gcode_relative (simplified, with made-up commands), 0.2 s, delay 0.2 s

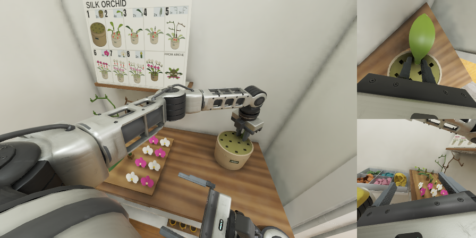R 202 125 179, -24 97 2, 89 21 41, 110. L 600 42 132, 16 -8 -98, -50 -87 -1, 25. Base. Head 35 36. Camera 111 51 518, 66 47 -59, 58 -82 0

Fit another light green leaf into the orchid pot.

T2 G91 G1 X-2.1 Y1.6 Z11.7
